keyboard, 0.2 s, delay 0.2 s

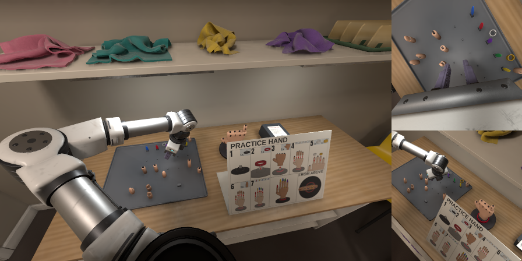R -126 516 414, -41 91 7, 17 0 99, 30. Base. Camera 629, 0 67 74, 100 0 0

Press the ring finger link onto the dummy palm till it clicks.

> a23 f13 s8 q4
